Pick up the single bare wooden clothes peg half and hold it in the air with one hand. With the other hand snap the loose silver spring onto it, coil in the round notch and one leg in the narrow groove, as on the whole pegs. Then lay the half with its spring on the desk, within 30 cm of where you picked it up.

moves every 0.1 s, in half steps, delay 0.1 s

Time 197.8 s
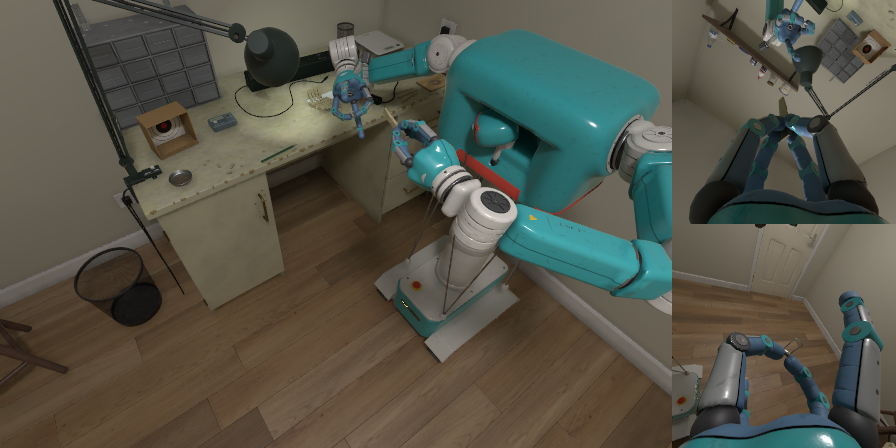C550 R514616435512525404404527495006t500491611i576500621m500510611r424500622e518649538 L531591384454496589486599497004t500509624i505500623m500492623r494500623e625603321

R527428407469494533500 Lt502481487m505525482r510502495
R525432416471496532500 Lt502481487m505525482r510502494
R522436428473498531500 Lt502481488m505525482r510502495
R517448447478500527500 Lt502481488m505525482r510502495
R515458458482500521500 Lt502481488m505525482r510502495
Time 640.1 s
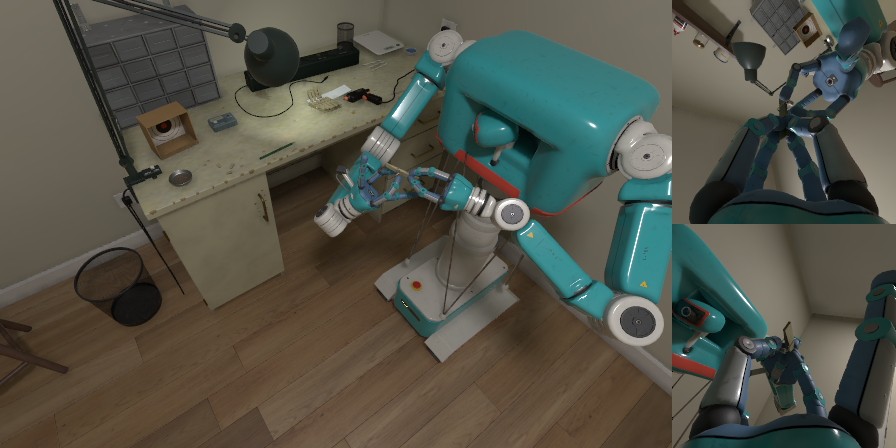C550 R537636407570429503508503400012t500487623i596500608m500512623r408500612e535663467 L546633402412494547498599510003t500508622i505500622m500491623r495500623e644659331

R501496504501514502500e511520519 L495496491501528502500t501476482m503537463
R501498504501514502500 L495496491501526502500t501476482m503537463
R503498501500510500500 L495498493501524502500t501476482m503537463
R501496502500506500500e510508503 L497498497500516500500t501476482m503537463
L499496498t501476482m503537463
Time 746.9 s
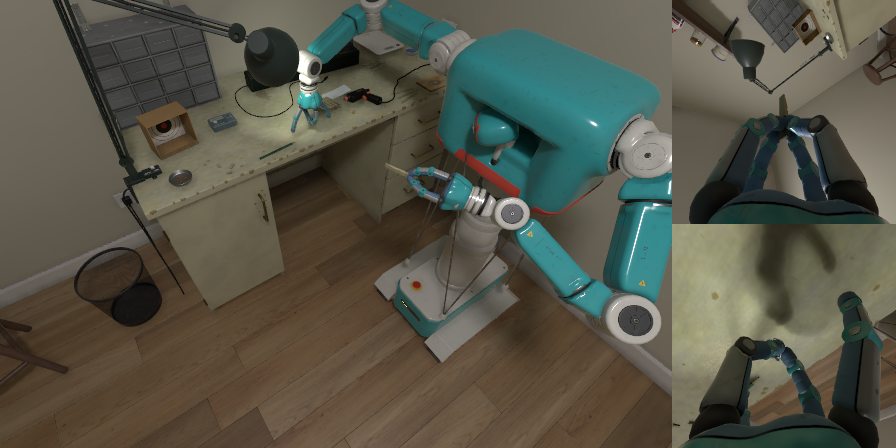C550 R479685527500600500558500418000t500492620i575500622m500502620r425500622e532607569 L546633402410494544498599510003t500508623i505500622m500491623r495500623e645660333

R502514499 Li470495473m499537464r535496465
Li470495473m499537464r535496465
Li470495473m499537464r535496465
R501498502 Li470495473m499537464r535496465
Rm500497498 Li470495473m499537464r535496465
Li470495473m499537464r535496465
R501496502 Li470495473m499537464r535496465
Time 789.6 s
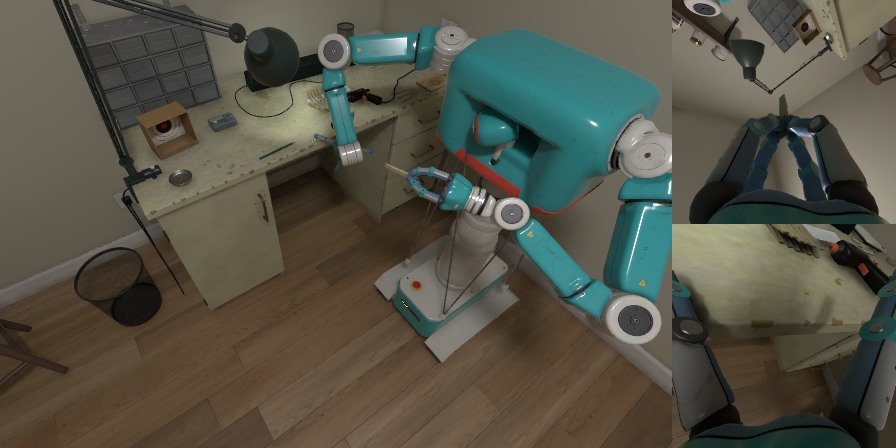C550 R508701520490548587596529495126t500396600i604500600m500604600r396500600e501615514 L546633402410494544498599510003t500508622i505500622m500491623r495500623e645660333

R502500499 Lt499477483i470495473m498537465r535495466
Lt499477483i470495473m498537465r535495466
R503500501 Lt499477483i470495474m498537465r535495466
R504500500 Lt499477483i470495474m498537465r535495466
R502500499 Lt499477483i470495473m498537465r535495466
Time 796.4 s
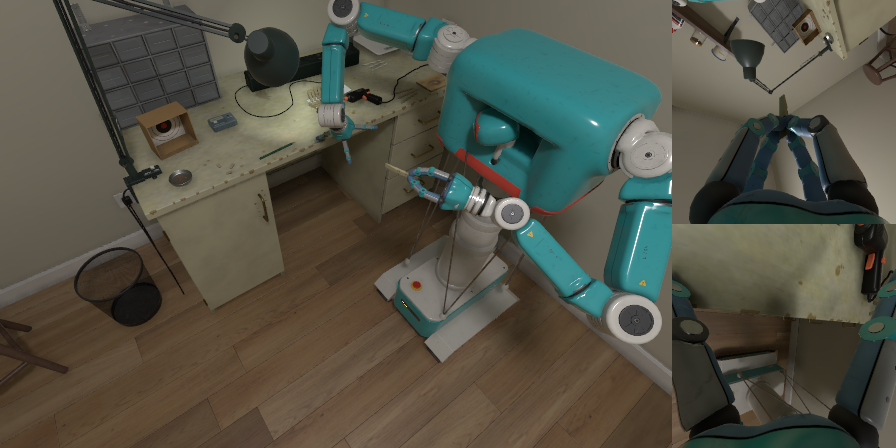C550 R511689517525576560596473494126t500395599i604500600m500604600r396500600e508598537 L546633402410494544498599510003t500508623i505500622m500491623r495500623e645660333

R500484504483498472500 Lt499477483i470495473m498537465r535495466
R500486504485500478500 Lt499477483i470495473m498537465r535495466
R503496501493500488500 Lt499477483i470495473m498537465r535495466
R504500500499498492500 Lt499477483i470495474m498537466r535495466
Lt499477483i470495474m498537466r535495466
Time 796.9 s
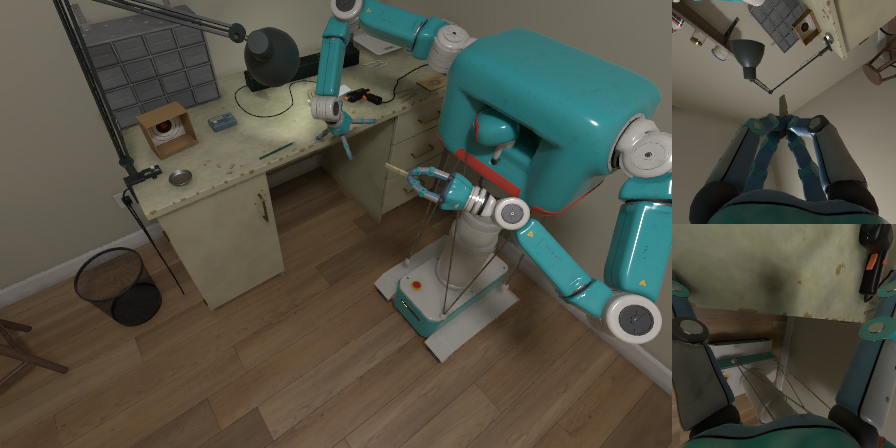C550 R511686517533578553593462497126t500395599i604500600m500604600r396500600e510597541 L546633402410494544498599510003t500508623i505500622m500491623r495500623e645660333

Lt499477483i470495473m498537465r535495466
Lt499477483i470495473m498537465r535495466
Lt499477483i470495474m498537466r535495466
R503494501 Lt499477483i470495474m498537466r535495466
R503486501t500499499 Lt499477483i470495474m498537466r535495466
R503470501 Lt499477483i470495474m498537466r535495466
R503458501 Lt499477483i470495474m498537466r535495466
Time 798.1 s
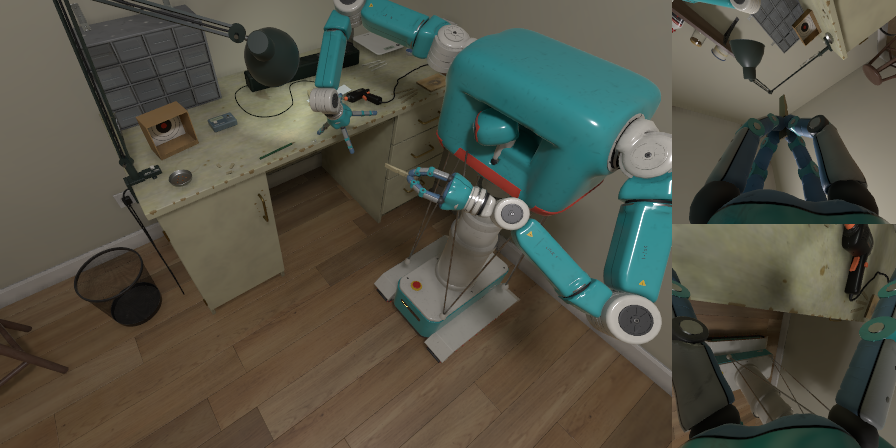C550 R511679517535577553591460498126t500397601i604500600m500604600r396500600e512594543 L546633402410494544498599510003t500508623i505500622m500491623r495500623e645660333

R482500502494520513500 Lt499477483i470495474m498537466r535495466
R465500502486542526500 Lt499477483i470495474m498537466r535495466
R457502505483552534500 Lt499477483i470495474m498537466r535495466
R455502506483552534500 Lt499477483i470495474m498537466r535495466
R455502506483552534500 Lt499477483i470495474m498537466r535495466
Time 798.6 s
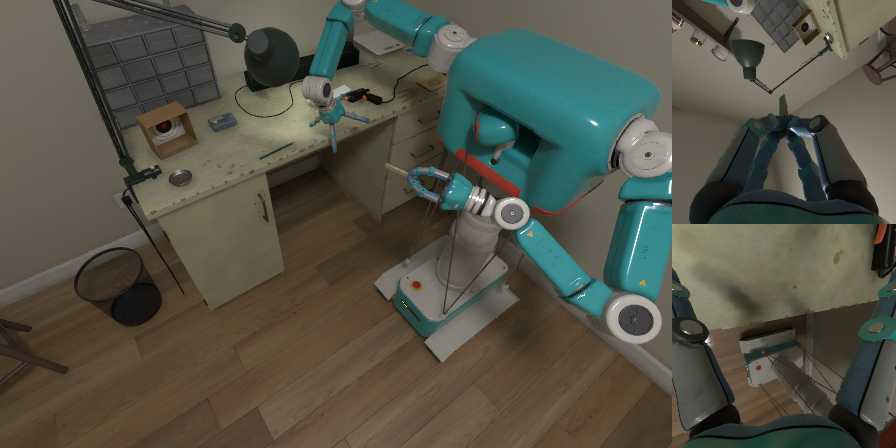C550 R502680517531590532592479468126t500397601i604500600m500604600r396500600e517592551 L546633402410494544498599510003t500508623i505500622m500491623r495500623e645660333

R455502506483552534500 Lt499477483i470495474m498537466r535495466
R457502505483552534500 Lt499477483i470495474m498537466r535495466
R455502504483552534500 Lt499477483i470495474m498537466r535495466
R456502503483552534500 Lt499477483i470495474m498537466r535495466
R458502503484550532500 Lt499477483i470495474m498537466r535495466
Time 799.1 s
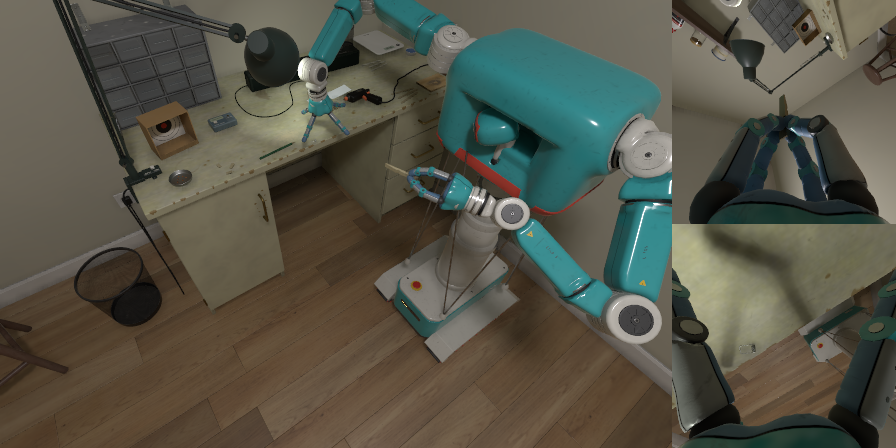C550 R490682518512599507572496431126t500397601i604500600m500604600r396500600e524590559 L546633402410494544498599510003t500508623i505500622m500491623r495500623e645660333

R475500503491530521500 Lt499477483i470495474m498537466r535495466
R492498501496510508500 Lt499477483i470495474m498537466r535495466
Lt499477483i470495474m498537466r535495466
Lt499477483i470495474m498537466r535495466
Lt499477483i470495474m498537466r535495466
Rt500502502i500500499m500498503r500500499 Lt499477483i470495474m498537466r535495466
Rt500511511i498500503m500489512r502500503 Lt499477483i470495474m498537466r535495466
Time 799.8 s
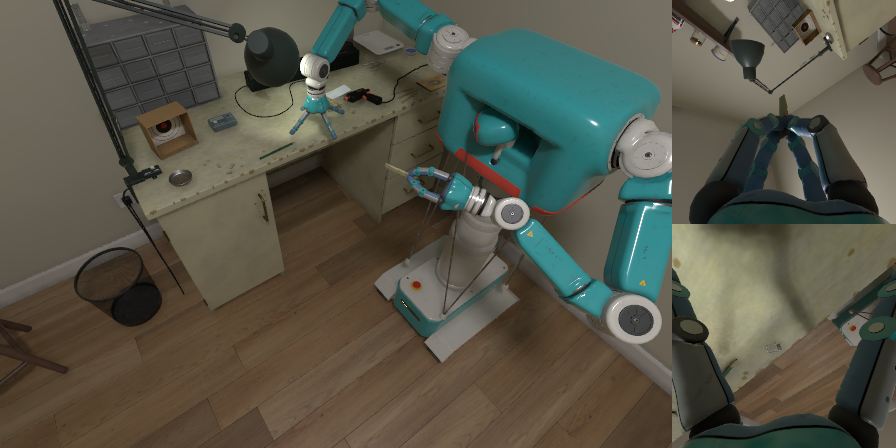C550 R485682518501600500558500418126t500397601i604500601m500604601r396500600e528589562 L546633402410494544498599510003t500508623i505500622m500491623r495500623e645660333

Rt500522518i495500506m500477519r506500506 Lt499477483i470495474m498537466r535495466
Rt500527519i494500506m500472520r506500506 Lt499477483i470495474m498537466r535495466
Rt500521513i495500505m500477514r505500505 Lt499477482i470495473m498537465r535495466
Rt500512506 Lt499477482i470495473m498537465r535495466
Ri501500499 Lt499477483i470495474m498537466r535495466
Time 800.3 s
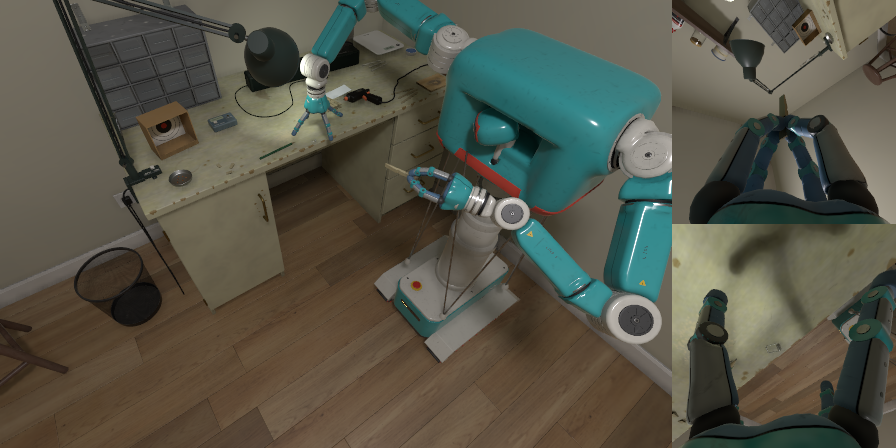C550 R485682518501600500558500419126t500424622i596500609m500576622r403500607e528589562 L546633402410494544498599510003t500508622i505500622m500491623r495500623e645660333

Ri502500498m500498501 Lt499477483i470495474m498537466r535495466
Lt499477483i470495473m498537465r535495466
Lt499477483i470495473m498537465r535495466
Lt499477483i470495473m498537465r535495466
R499498498 Lt499477483i470495473m498537465r535495466
R499498496501498502500 Lt499477483i470495473m498537465r535495466
R499498496 Lt499477483i470495473m498537465r535495466
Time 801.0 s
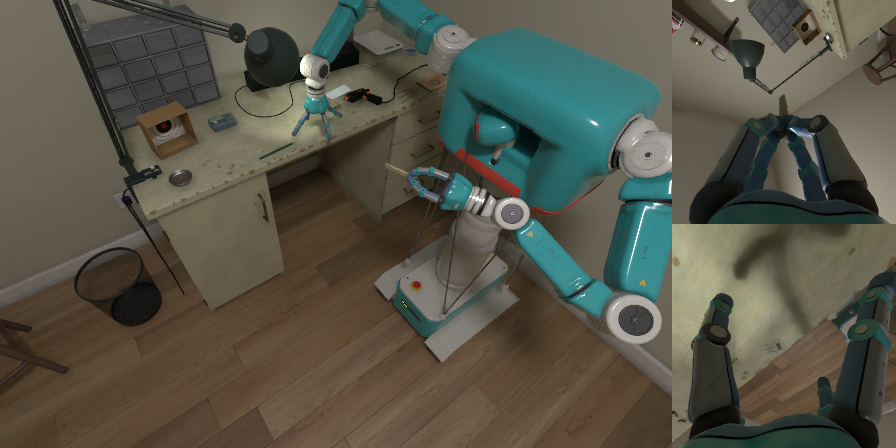C550 R485682517500600500558500419126t500427623i595500610m500573623r404500608e527589561 L546633402410494544498599510003t500508622i505500622m500491623r495500623e645660333

R499498496502498499500 Lt499477483i470495473m498537465r535495466
R498498494502496499500 Lt499477483i470495473m498537465r535495466
R497498492e496512500 Lt499477483i470495473m498537465r535495466
R497500492503496501500e496516501 Lt499477483i470495473m498537465r535495466
R500502494502496499500e496514501 Lt499477483i470495473m498537465r535495466
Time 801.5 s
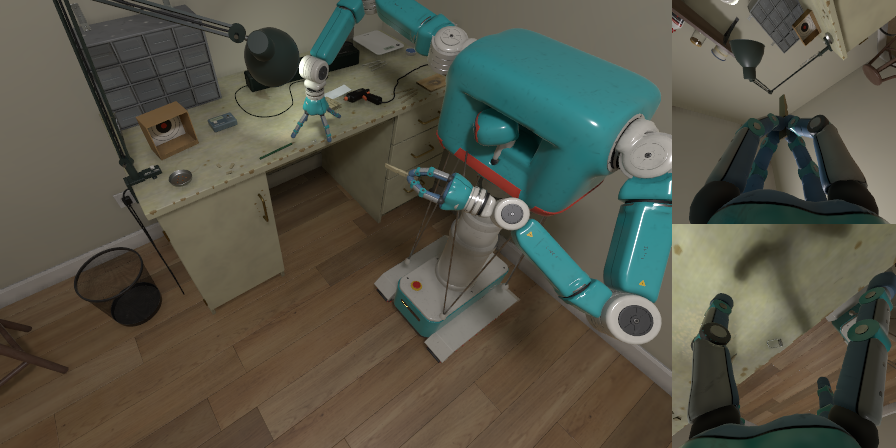C550 R484682516500600501560501420126t500427623i595500610m500573623r404500608e526590561 L546633402410494544498599510003t500508622i505500622m500491623r495500623e645660333

R498500490500496500500e496514501 Lt499477483i470495473m498537465r535495466
R499500492e496514500 Lt499477483i470495473m498537465r535495466
R502500493500498500500e496516500 Lt499477483i470495473m498537465r535495466
R502500493500498500500e496520501 Lt499477483i470495473m498537465r535495466
R502502495e500520506 Lt499477483i470495473m498537465r535495466
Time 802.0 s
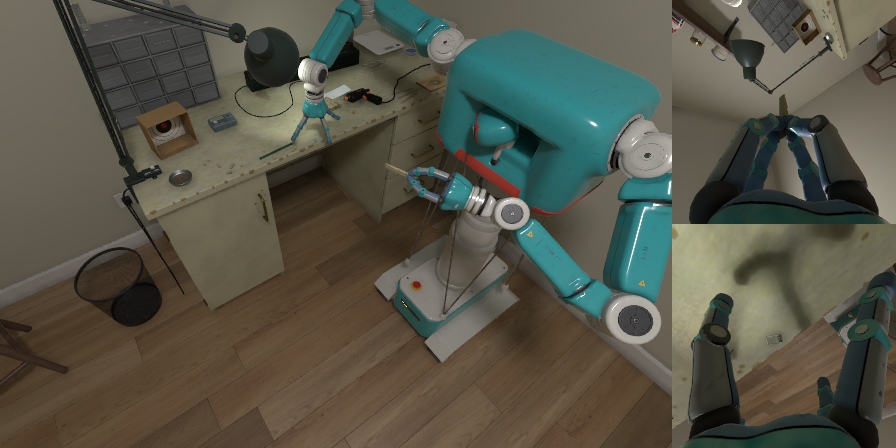C550 R484683513501600502563501422126t500427623i595500610m500573623r404500608e525596561 L546633402410494544498599510003t500508622i505500622m500491623r495500623e645660333

R502502495e500520504 Lt499477483i470495473m498537465r535495466
Re503520508 Lt499477483i470495473m498537465r535495466
R503498501497500499500e505518509 Lt499477483i470495473m498537465r535495466
R503498503e509516512 Lt499477483i470495473m498537465r535495466
R504496505498502501500e508518510 Lt499477483i470495473m498537465r535495466
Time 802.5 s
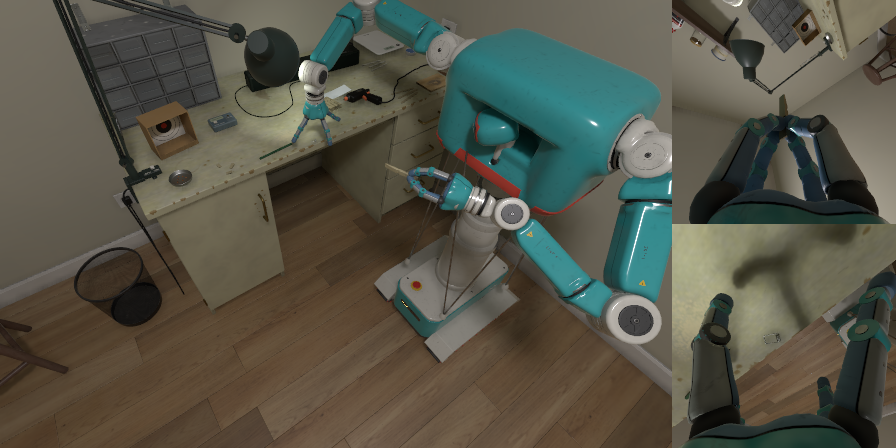C550 R485684513501600501563500422126t500427623i595500610m500573623r404500608e526601564 L546633402410494544498599510003t500508622i505500622m500491623r495500623e645660333

R503496508e508518510 Lt499477483i470495473m498537465r535495466
R502496510500504500500e508516510 Lt499477483i470495473m498537465r535495466
R502494510500504500500e511514513 Lt499477483i470495473m498537465r535495466
R502494510498504501500e510506509 Lt499477483i470495473m498537465r535495466
R502492512e510508509 Lt499477483i470495473m498537465r535495466
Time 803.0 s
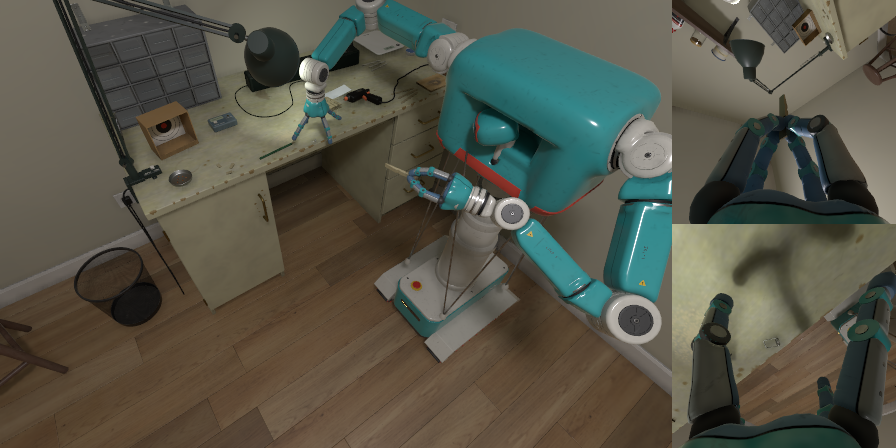C550 R485683515501600500560500420126t500427623i595500610m500573623r404500608e529604566 L546633402410494544498599510003t500508622i505500622m500491623r495500623e645660333

R502492510501504502500e510508509 Lt499477483i470495473m498537465r535495466
R502494510e507506506 Lt499477483i470495473m498537465r535495466
R501494508500502500500e507504506 Lt499477483i470495473m498537465r535495466
R500494506e507506508 Lt499477483i470495473m498537465r535495466
R500498504500502500500 Lt499477483i470495473m498537465r535495466
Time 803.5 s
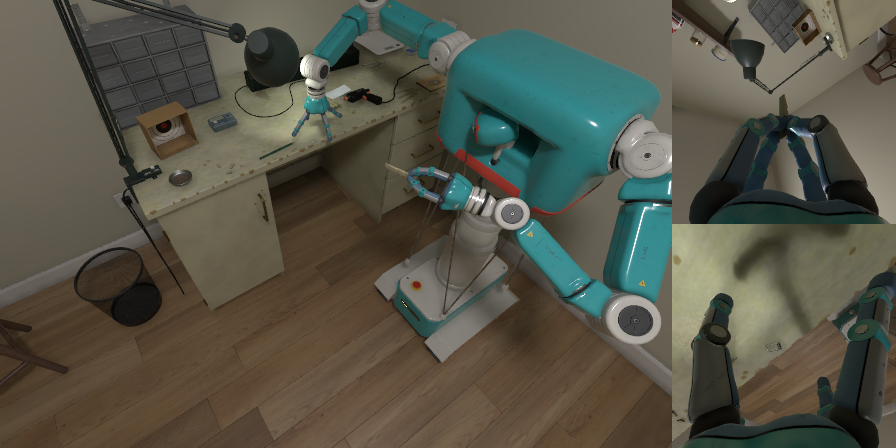C550 R485682518501600500558500419126t500427623i595500610m500573623r404500608e531605568 L546633402410494544498599510003t500508622i505500622m500491623r495500623e644660333

Lt499477483i470495473m498537465r535495466
Lt499477483i470495473m498537465r535495466
R502496499 Lt499477483i470495473m498537465r535495466
R503496501 Lt499477483i470495473m498537465r535495466
Rt500502500i501500499m500498500 Lt499477483i470495473m498537465r535495466
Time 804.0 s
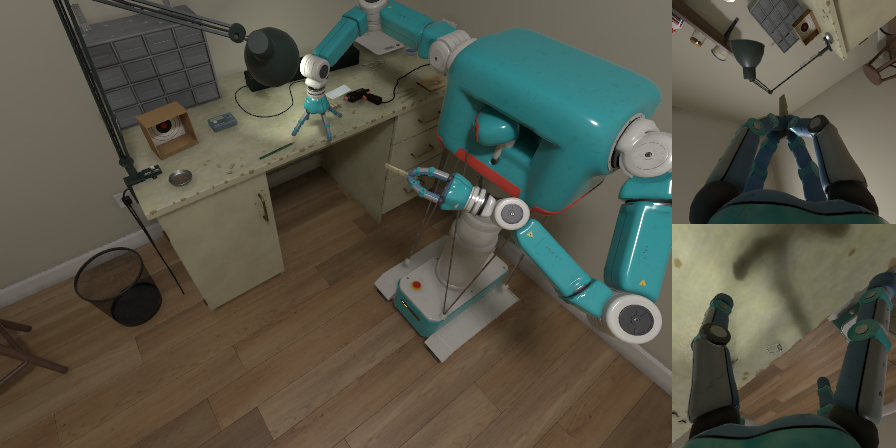C550 R485682518501600500557500418126t500427623i595500610m500573623r404500608e531606569 L546633402410494544498599510003t500508622i505500622m500491623r495500623e645660333

R500498500499526503500t500510500m500490500 Lt499477483i470495473m498537465r535495466
R499500496501562502500t500512500m500488500 Lt499477483i470495473m498537465r535495466
R499500496500582500500t500511499m500489499 Lt499477483i470495473m498537465r535495466
R499500496500588500500t500508499m500490499 Lt499477483i470495473m498537465r535495466
R499500496501590502500t500506500m500489500 Lt499477483i470495473m498537465r535495466
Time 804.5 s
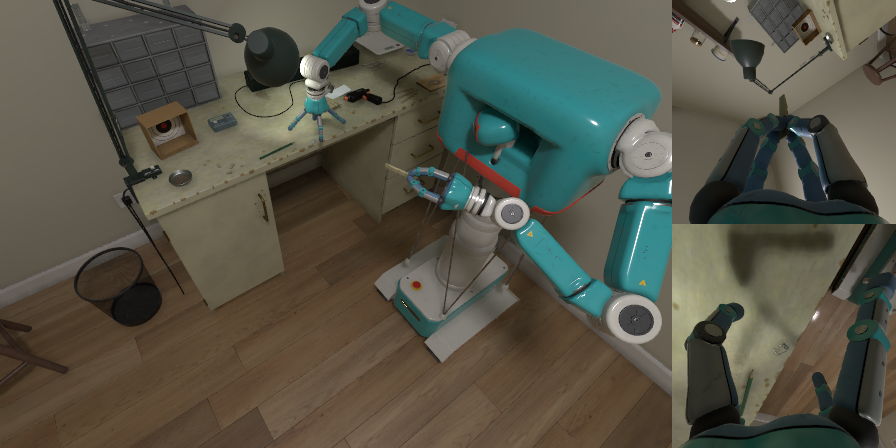C550 R485683517500600500514500401106t500440623i595500610m500560623r404500608e531607569 L546633402410494544498599510003t500508622i505500622m500491623r495500623e645660333

R499502496501588502500t500505500m500488500 Lt499477483i470495473m498537465r535495466
R499502496500588500500t500505500m500488500 Lt499477483i470495473m498537465r535495466
R499500496500588500500t500506500m500488498 Lt499477483i470495473m498537465r535495466
R500500496501588502500t500507500m500488494 Lt499477483i470495473m498537465r535495466
R500500496501588502500t500508500m500488490 Lt499477483i470495473m498537465r535495466
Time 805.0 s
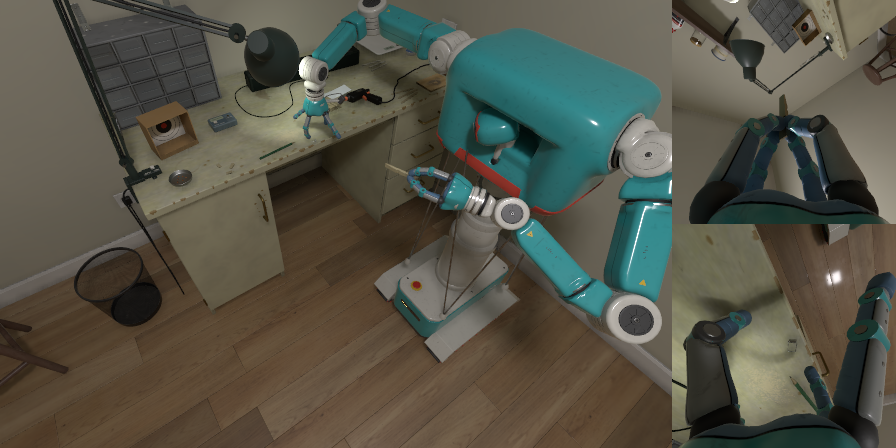C550 R484683516500600500429500429078t500450623i595500610m500541621r404500608e530610568 L546633402410494544498599510003t500508622i505500622m500491623r495500623e645660333

R499500496501588502500t500508499m500488490 Lt499477483i470495473m498537465r535495466
R497500497501588502500t500508497m500489493 Lt499477483i470495473m498537465r535495466
R499500496500588500500t500509494m500489496 Lt499477483i470495473m498537465r535495466
R500502496498588501500t500511491m500490498 Lt499477483i470495473m498537465r535495466
R500502496501588502500t500512491m500494500 Lt499477483i470495473m497537465r535495466
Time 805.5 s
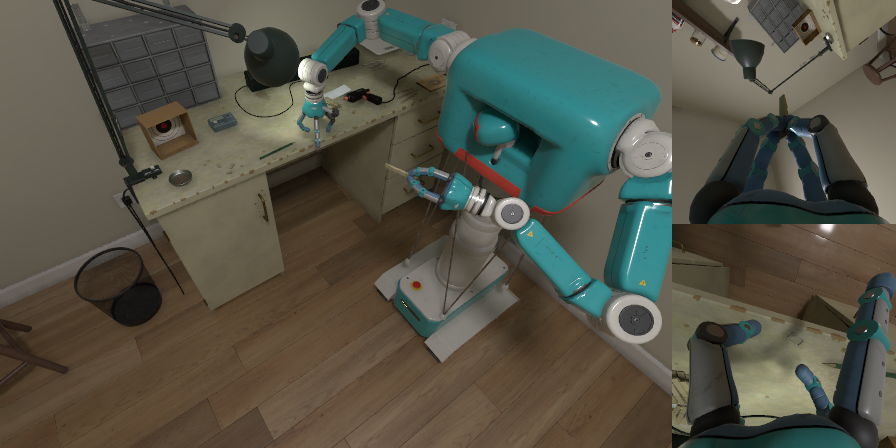C550 R483684515500600500400500505048t500464618i595500610m500524611r404500608e530613568 L546633402410494544498599510003t500508622i505500622m500491623r495500623e645660333

R499500496501588502500t500511494m500495500 Lt499477483i470495473m497537465r535495466
R499500496501588502500t500508496m500495500 Lt499477483i470495473m497537465r535495466
R499500496501588502500t500506499m500496500 Lt499477483i470495473m497537465r535495466
R499500496500588500500t500505500 Lt499477483i470495473m497537465r535495466
R499500496498588501500t500504500 Lt499477483i470495473m497537465r535495466
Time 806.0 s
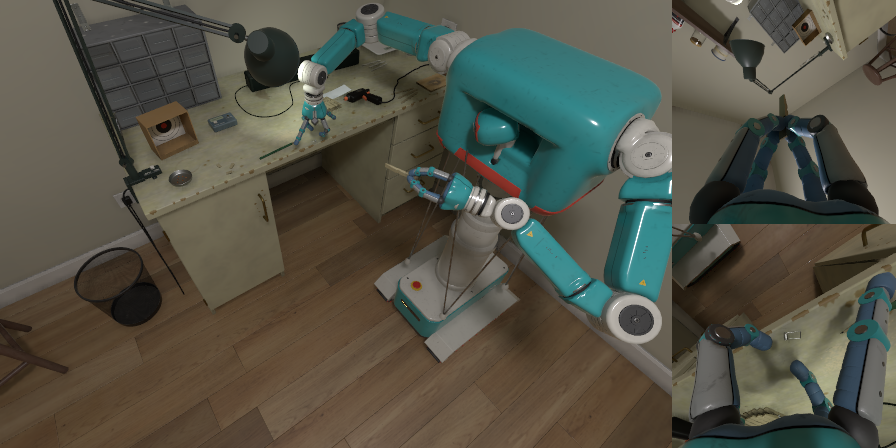C550 R483685514500600500430500572029t500476611i595500610m500518611r404500608e529615567 L546633402410494544498599510003t500508622i505500622m500491623r495500623e645660333

R499500496501588502500t500502499m500498499 Lt499477483i470495473m497537465r535495465
R499502496502588499500t500507496i500500499m500490494r503500503 Lt499477483i470495473m497537465r535495465
R499504498500562500500t500504500i502500498m500501500r500500501 Lt499477483i470495473m497537465r535495466
R500504500500526500500t500504498i501500499m500494496r502500502 Lt499477483i470495473m497537465r535495466
R502504499t500499502i503500497m500505503r500500499 Lt499478483i470495473m497537465r535495466
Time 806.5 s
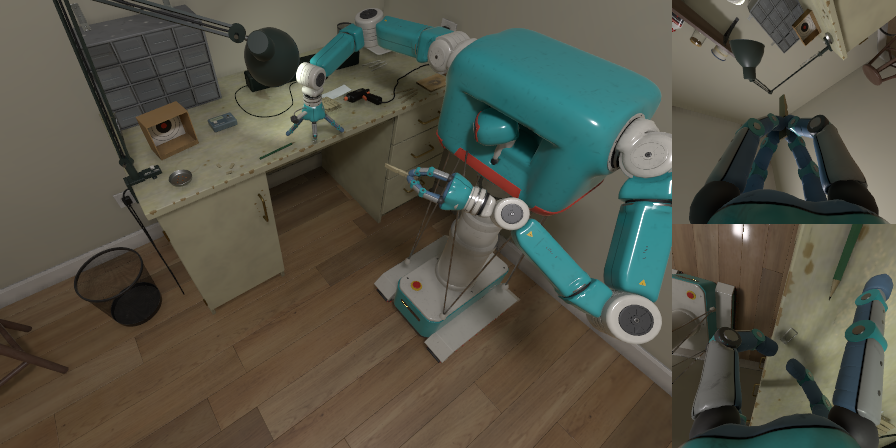C550 R482686513501600500493500600018t500483610i593500611m500514609r405500610e529619567 L546633402410494544498599510003t500508622i505500622m500491623r495500623e645660333

R502506499t500500501i502500498r499500499 Lt499478483i470495473m497537465r535495465
R500508500i503500497r498500498 Lt499478484i470495473m497537465r535495466
R501506502t500500501i502500498r497500497 Lt499477484i470495473m497537465r535495466
R501506502i502500498 Lt499477484i470495473m497537465r535495466
R501506502r497500497 Lt499477484i470495473m497537465r535495466
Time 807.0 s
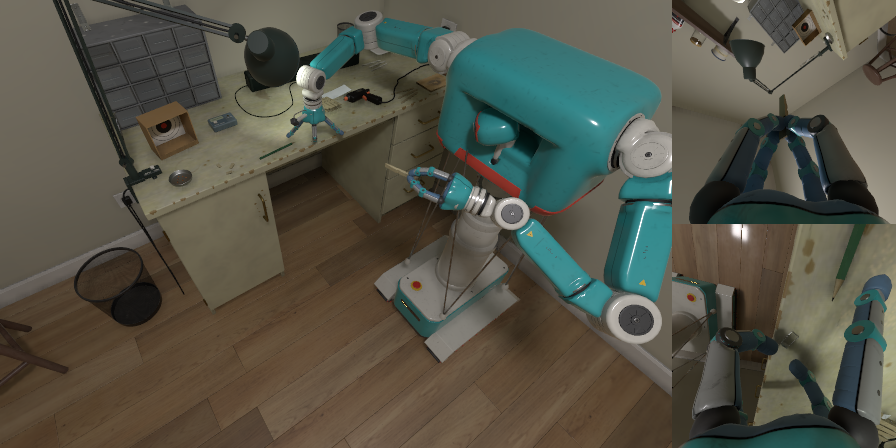C550 R482689513501600500493500600022t500482611i592500612m500517611r406500610e529621566 L546633402410494544498599510003t500508623i505500622m500491623r495500623e645660333

R500506500i502500498r498500498 Lt499477483i470495473m497537465r535495466
R502506499i504500496 Lt499477483i470495473m497537465r535495466
R502504499 Lt499477483i470495473m497537465r535495466
R501504502 Lt499477483i470495473m497537465r535495466
R500504500r498500498 Lt499477483i470495473m497537465r535495466
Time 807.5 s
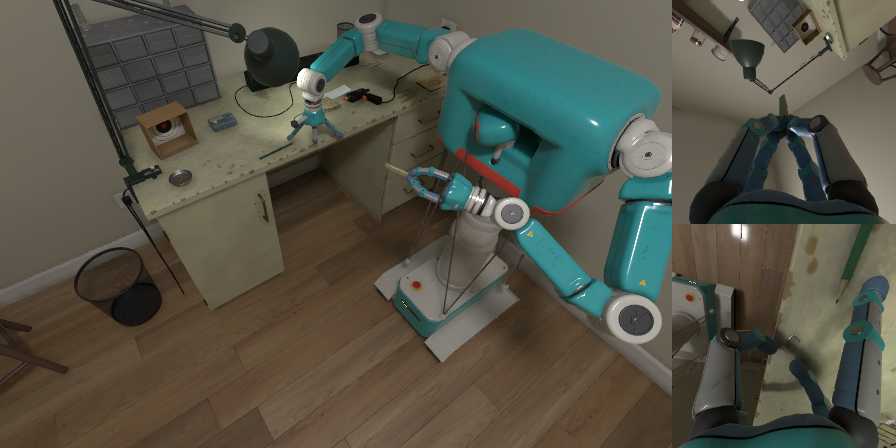C550 R483691513501600500493500600022t500482611i592500612m500518611r407500611e529622566 L546633402410494544498599510003t500508623i505500622m500491623r495500623e645660333

R500504500 Lt499477483i470495473m497537465r535495466
Lt499477483i470495473m497537465r535496466
Rr498500498 Lt499477483i470495473m497537465r535496466
Lt499477483i470495473m497537465r535496466
Rr498500498 Lt499477483i470495473m497537465r535496466
Rr498500498 Lt499477483i470495473m497537465r535496465
Rr496500496 Lt499477483i470495473m497537465r535496465
Lt499477483i470495473m497537465r535496466
R503498501500498500500 Lt499477483i470495473m497537465r535496466
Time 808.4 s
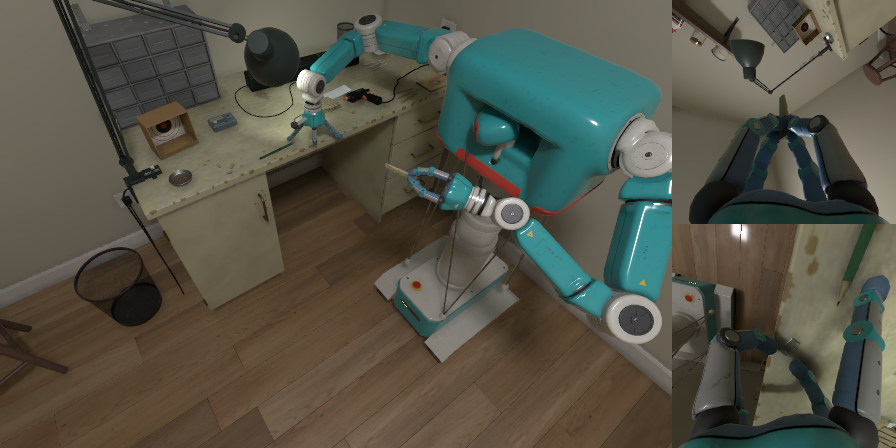C550 R482692513501600500493500600022t500482611i592500612m500518611r409500613e529623566 L546633402410494544498599510003t500508623i505500622m500491623r495500623e645660333

R503500503500494500500 Lt499477483i470495473m497537465r535496466
R501502504 Lt499477483i470495473m497537465r535496466
R501504502 Lt499477483i470495473m497537465r535496465
R501506502 Lt499477483i470495473m497537465r535496465
R501504502 Lt499477483i470495473m497537465r535496466
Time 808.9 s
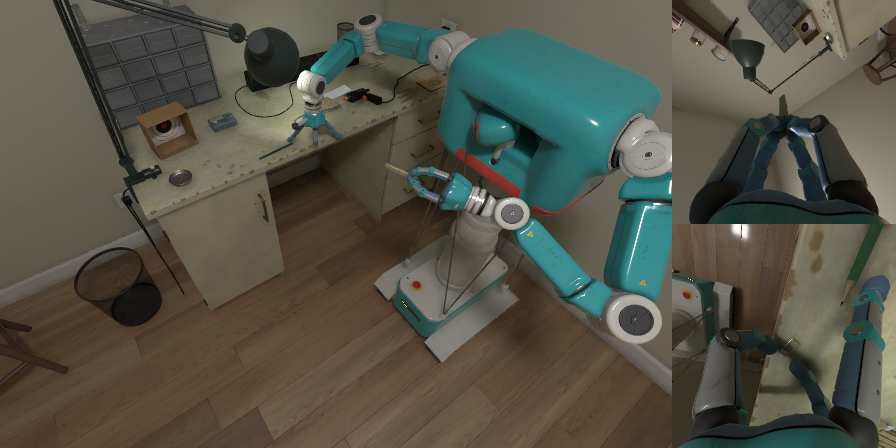C550 R483693513501600500490500600022t500482611i592500612m500518611r408500612e529623566 L546633402410494544498599510003t500508623i505500622m500491623r495500623e645660333

R502504499 Lt499477483i470495473m497537465r535496466
R502506499i504500496 Lt499477483i470495473m497537465r535496466
R500498500i504500496 Lt499477483i470495473m497537465r535496465
Ri504500496 Lt499477483i470495473m497537466r535496466
Ri505500495 Lt499477483i470495473m497537466r535496466
Lt499477483i470495473m497537465r535496466
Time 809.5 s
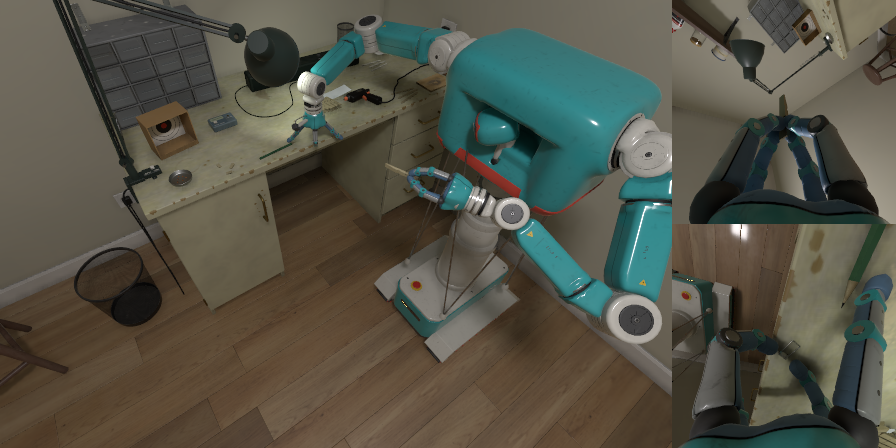C550 R482694513501600500490500600022t500483611i594500610m500518611r408500612e529623566 L546633402410494544498599510003t500508623i505500622m500491623r495500623e645660333

Ri505500495 Lt499477483i470495473m497537465r535496466
Ri503500497 Lt499477483i470495473m497537466r535496466
Ri502500498 Lt499477483i470495473m497537466r535496466
R503496501 Lt499477483i470495473m497537466r535496466
R503494503 Lt499477483i470495473m497537465r535496466
R503494503i502500498 Lt499477483i470495473m497537466r535496466
R505496502i502500498 Lt499477483i470495473m497537466r535496466
Lt499477483i470495473m497537466r535496466
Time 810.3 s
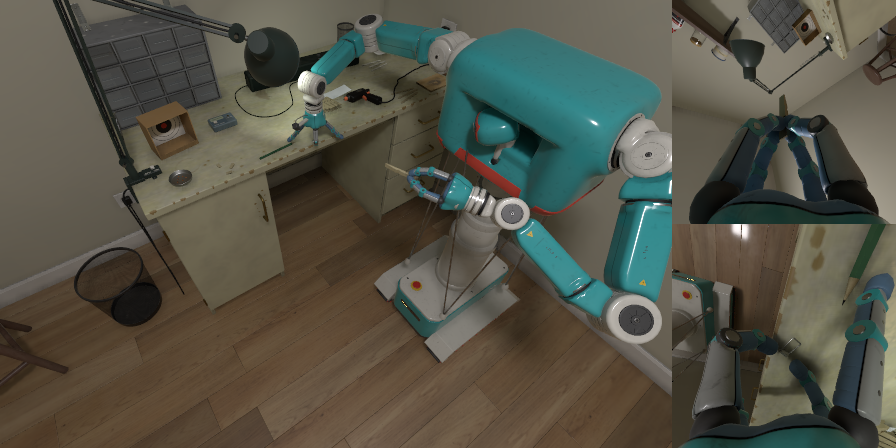C550 R483693513501600500490500600022t500482611i594500611m500518611r408500612e530623566 L546633402410494544498599510003t500508623i505500622m500491623r495500623e645660333

Ri502500498 Lt499477483i470495473m497537466r535496466
R501498502i502500498 Lt499477483i470495473m497537466r535496466
Ri502500498 Lt499477483i470495473m497537466r535496466
Ri502500498 Lt499477483i470495473m497537466r535496466
Ri502500498 Lt499477483i470495473m497537466r535496466
Ri502500498 Lt499477483i470495473m497537466r535496466
Lt499477483i470495473m497537466r535496466
R501500502i503500497 Lt499477483i470495473m497537466r535496466
R501504502i504500496 Lt499477483i470495473m497537466r535496466
R500506500 Lt499477483i470495473m497537466r535496466
R502506499i505500496 Lt499477483i470495473m497537466r535496466
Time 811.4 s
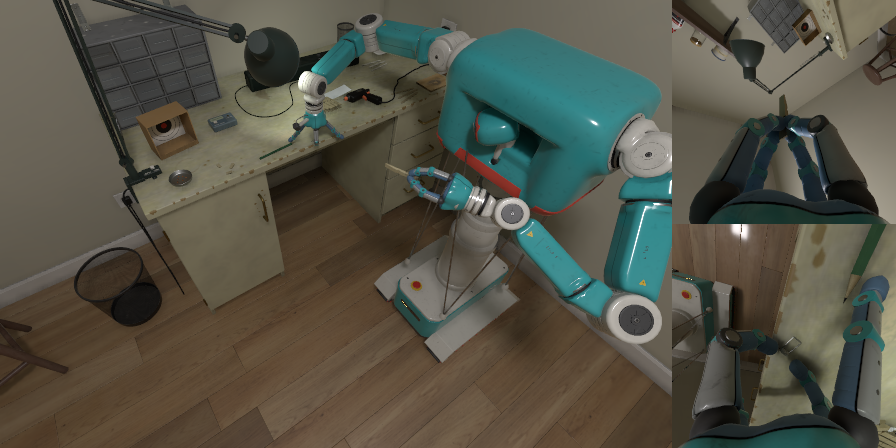C550 R483694514501600500490500600022t500483611i592500612m500518611r408500612e530623567 L546633402410494544498599510003t500508623i505500622m500491623r495500623e645660333

R501498502i505500495 Lt499477483i470495473m497537466r535496466
R501496502 Lt499477483i470495473m497537466r535496466
Ri505500495 Lt499477483i470495473m497537466r535496466
Ri502500498 Lt499477483i470495473m497537466r535496466
Lt499477483i470495473m497537466r535496466
Ri501500499 Lt499477483i470495473m497537466r535496466
